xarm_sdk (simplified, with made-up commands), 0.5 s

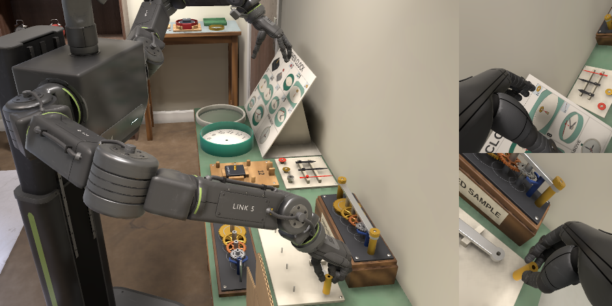R 650 -145 55, 0 0 -100, 91 42 0, 9, tips 13 28 104, 20 50 105, 5 51 105, -8 34 52, -18 33 47. L 380 424 313, 0 0 -100, -100 0 0, 81, tips 13 10 103, 18 -89 104, 3 -90 105, -11 -90 102, -24 -88 86. Base. Camera 674 -824 694, -28 83 -48, 95 32 0
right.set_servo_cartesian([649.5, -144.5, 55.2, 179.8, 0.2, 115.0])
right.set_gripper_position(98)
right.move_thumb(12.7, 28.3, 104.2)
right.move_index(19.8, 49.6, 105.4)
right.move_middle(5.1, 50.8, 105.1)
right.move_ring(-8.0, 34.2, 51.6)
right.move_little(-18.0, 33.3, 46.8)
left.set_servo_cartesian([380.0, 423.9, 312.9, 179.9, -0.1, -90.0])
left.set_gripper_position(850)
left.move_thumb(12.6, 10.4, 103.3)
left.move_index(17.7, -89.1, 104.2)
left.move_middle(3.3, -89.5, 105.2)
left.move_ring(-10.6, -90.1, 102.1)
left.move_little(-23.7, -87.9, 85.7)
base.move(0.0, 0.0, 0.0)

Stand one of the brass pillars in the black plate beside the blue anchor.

right.set_servo_cartesian([612.0, -151.7, 121.6, 179.8, 0.2, 114.9])
right.set_gripper_position(0)
right.move_thumb(12.8, 32.1, 103.2)
right.move_index(19.8, 47.6, 104.4)
right.move_middle(5.0, 49.3, 105.0)
right.move_ring(-8.1, 34.3, 52.1)
right.move_little(-17.2, 34.0, 46.2)
left.set_servo_cartesian([379.8, 424.0, 313.0, 179.9, -0.1, -90.0])
base.move(0.0, -0.2, 0.0)
